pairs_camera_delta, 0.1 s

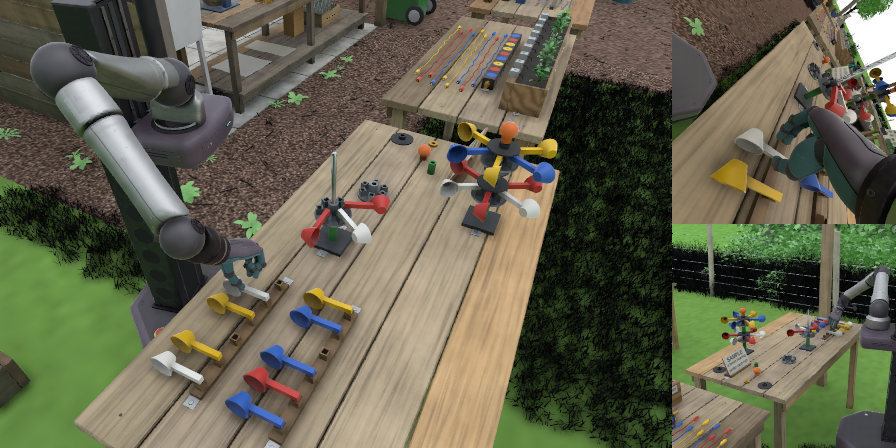R -198 121 996, 16 80 58, 46 -58 67, 26, tips 15 27 124, 24 68 126, 6 67 125, -10 41 66, -22 39 59. Base. Camera 827, 2 -75 -66

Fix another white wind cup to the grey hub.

position x=+1 y=+6 z=+4 rotation rx=-0.2 ry=+0.2 rz=+0.2 grip=+1 thumb thumb_x=+0 thumb_y=-1 thumb_z=+0 index index_x=+0 index_y=+0 index_z=+0 middle middle_x=+0 middle_y=+0 middle_z=+0 ring ring_x=+0 ring_y=+0 ring_z=+0 little little_x=+0 little_y=+0 little_z=-1 | base forward=+0 left=+0 turn_left=+0.0
